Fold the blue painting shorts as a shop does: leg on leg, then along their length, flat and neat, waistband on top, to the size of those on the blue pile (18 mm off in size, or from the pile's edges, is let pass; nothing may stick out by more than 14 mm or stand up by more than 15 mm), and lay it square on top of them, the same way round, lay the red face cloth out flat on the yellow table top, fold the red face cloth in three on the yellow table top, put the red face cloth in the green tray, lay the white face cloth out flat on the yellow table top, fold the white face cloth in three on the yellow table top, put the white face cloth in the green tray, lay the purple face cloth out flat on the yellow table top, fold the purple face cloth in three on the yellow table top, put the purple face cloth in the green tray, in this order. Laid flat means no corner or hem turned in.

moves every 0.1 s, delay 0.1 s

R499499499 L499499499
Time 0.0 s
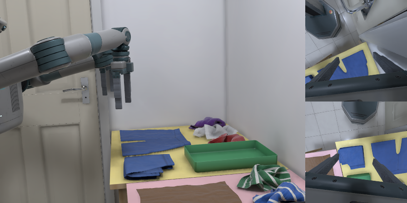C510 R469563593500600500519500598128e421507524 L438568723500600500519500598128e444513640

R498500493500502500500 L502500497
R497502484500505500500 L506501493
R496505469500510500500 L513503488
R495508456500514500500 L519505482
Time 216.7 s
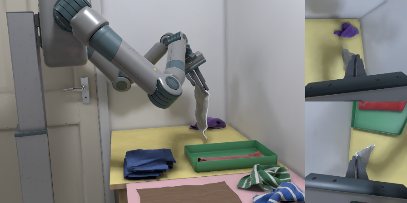C510 R559560649547585525414550492006e509545561 L554559702550587504586450508004e456551724

hold
hold
hold
hold
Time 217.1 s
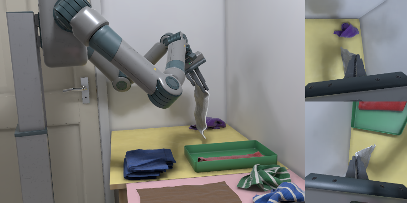C510 R559560649547585525414550492006e509545561 L554559702550587504586450508004e456551724

hold
Le502503491
Le502507480
L499499499e503511470
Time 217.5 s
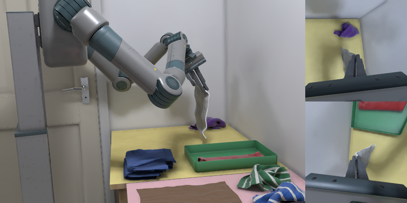C510 R559560649547585525414550492006e509545561 L554559702550587504586450508004e456552723

Le503511467
hold
hold
hold
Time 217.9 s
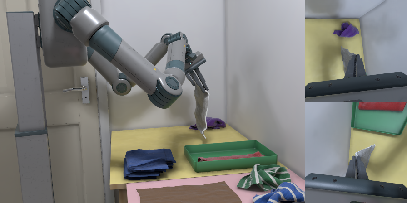C510 R559560649547585525414550492006e509545561 L554559702550587504586450508004e457555714

hold
hold
hold
R497502499 L497503499
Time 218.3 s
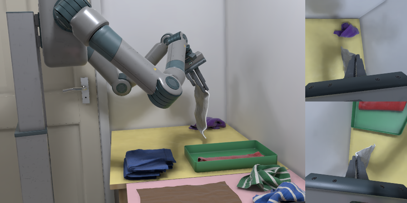C510 R559560649547585525414550492006e509545561 L554559702550587504586450508004e457555713

R495507499 L494508499e494506496
R491513499 L490515498501500500500
R487517499 L487518497
R484518498 L484520497
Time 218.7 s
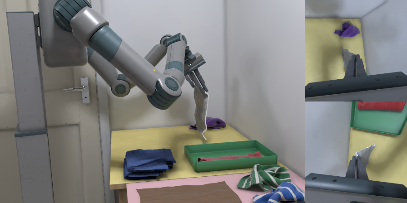C510 R558562649547585525414550492006e508546560 L553562702550587504586450508004e455557712

R482518497 L482519497
R480517496 L480518496
R478516496500499500500 L479516495
R477514495 L477515495
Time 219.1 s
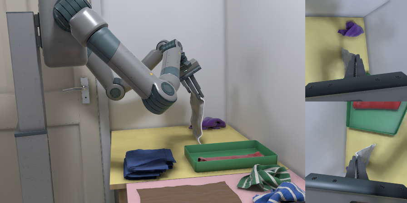C510 R553569648547585525414550492006e503550558 L548569701550587505586450508004e448562712

R475514495 L475514495
R475514495 L475513495
R475514495 L475514495
R476514495 L476514495e477511496
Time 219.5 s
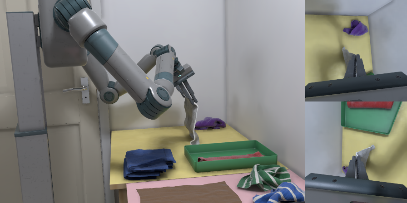C510 R545574647547585526414550492006e498554555 L540574700550586505586450508004e439566712

R476515495 L476515495e476511495
R476515496 L476515495
R477515496 L477514496
R480512497 L480513497
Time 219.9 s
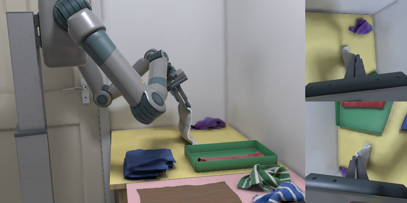C510 R537579645547585526414550492006e493557552 L532579698550587505586450508004e431570711

R485510498 L484510498
R490505499 L490506499
hold
hold
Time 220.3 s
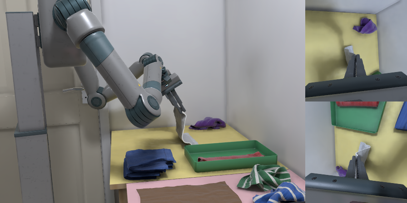C510 R531583645546585526414550492006e489560551 L526583698550587505586450508004e424572711

hold
hold
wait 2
B493497501
B480492503
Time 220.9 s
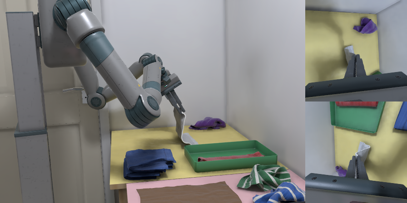C510 R531583645546585526414550492006e489560551 L526583698550587505586450508004e424572711

R498498498 B466487506
B457484508
B455483508
B462485506
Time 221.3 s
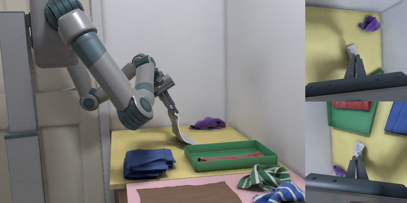C510 R520583639546585526414550490006e479560544 L515583692550587505586450509004e412572704

B477491504
R505503503
hold
R502502504499500500500
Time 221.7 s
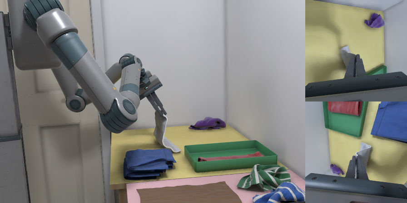C510 R510582632546584527414550489006e471560537 L503582684550586507586450510004e402572696

hold
hold
hold
hold
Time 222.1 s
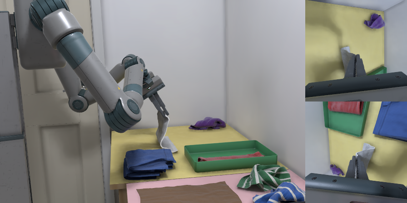C510 R512583633546585527414550489006e472560538 L505583686550587506586450511004e402572697

hold
hold
hold
hold
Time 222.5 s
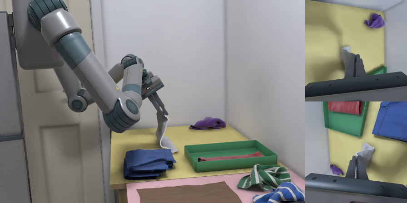C510 R511583633546585527414550489006e472560538 L505583686550587506586450511004e402572697

hold
hold
hold
hold
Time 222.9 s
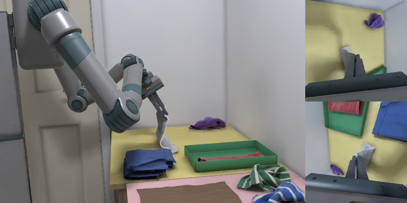C510 R511583633546585527414550489006e472560538 L505583686550587506586450511004e402572697

R496502499 L496502500
R492505499499501499500 L493505499
R487511498 L488510498500501499500
R483514498499502499500 L485514498
R481517498499502499500 L482517498
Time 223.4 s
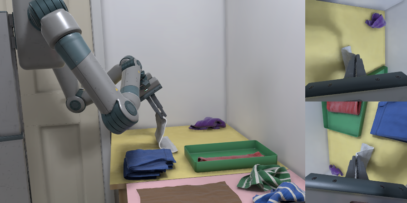C510 R509585633547585526414551489006e470561538 L502585685550586506586450510004e400573697

R480518498498502498500 L482519498500501499500
R481519498498502498500 L482519498
R481519497498502498500 L483519498500501498500
R482519497498502499500 L483519498
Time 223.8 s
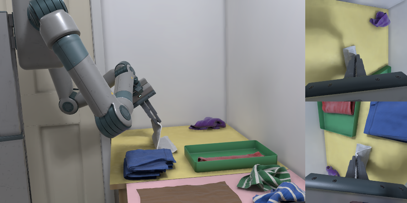C510 R502592632549584523415552490006e465564538 L497592685551586505585449509004e390574697

R482520497498502499500 L483519498
R483520498498502498500 L483519498501500499500
R482520498498502498500 L483520497e473503495
R482520498498502498500 L484520497500501498500e473502495
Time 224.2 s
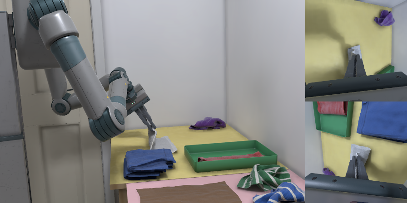C510 R497599632551584520416553491006e459567538 L491599685552585505585447509004e381575697

R483520498498502499500 L484520498500501498500
R484521498498502499490 L484521499
R485521498498502498500 L484521499
R484521498498502498500 L485521498500500498500
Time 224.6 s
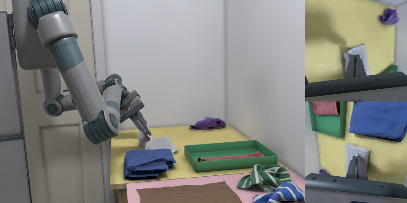C510 R491606631552584516416554492004e454569538 L486606684554584505584446508004e372576696

R484521498498502498500 L485521497
R484521498498502498500 L485521497501500498500
R484522498 L485521498
R485521498498501498500 L484522498500501498500
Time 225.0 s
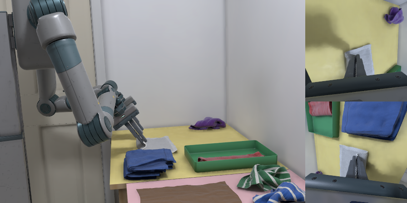C510 R486613631555583513417556492004e448572539 L481613684555583505583444508004e364575696

R485521497 L485521498500500498500
R487517498499501498500 L486518498
R489513498 L490513498500500499500
R493508499 L493507499
